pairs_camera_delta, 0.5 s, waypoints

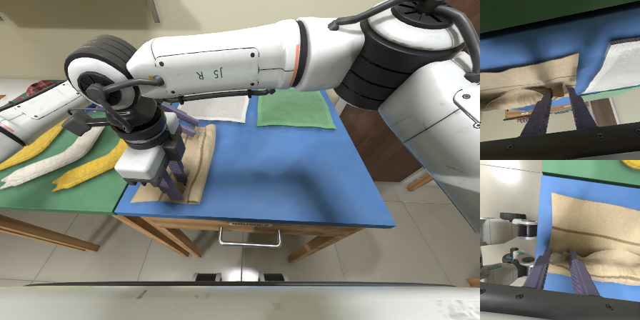R -145 63 387, -1 62 79, 7 -78 62, 36. L -150 -105 523, 85 36 40, 6 -80 59, 36. Base. Head 0 52. Camera 1178, 0 -62 -78

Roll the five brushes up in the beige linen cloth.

R: position x=-64 y=-3 z=+1 rotation rx=+0.7 ry=-16.0 rz=+12.7 | L: position x=-67 y=-13 z=-7 rotation rx=+1.2 ry=-20.7 rz=+15.9 | base forward=+0 left=+0 turn_left=+0.0 | head pan=+0.1 tilt=+0.0
